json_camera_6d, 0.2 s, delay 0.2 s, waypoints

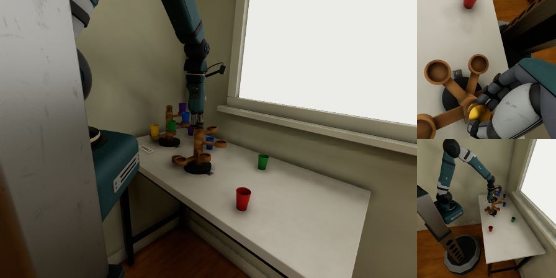R -32 -68 715, 3 57 82, -14 82 -56, 26, tips 15 27 124, 21 66 125, 4 68 126. Base. Camera 367, 6 -94 -33
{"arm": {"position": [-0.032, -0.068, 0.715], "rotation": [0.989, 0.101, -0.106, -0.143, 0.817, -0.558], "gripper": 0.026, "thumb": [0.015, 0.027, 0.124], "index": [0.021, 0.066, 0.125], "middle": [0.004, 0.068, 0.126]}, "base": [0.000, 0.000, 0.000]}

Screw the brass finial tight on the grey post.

{"arm": {"position": [-0.030, -0.069, 0.716], "rotation": [0.955, -0.039, 0.293, 0.196, 0.828, -0.526], "gripper": 0.031, "thumb": [0.014, 0.023, 0.124], "index": [0.021, 0.069, 0.125], "middle": [0.004, 0.072, 0.126]}, "base": [0.000, 0.000, 0.000]}
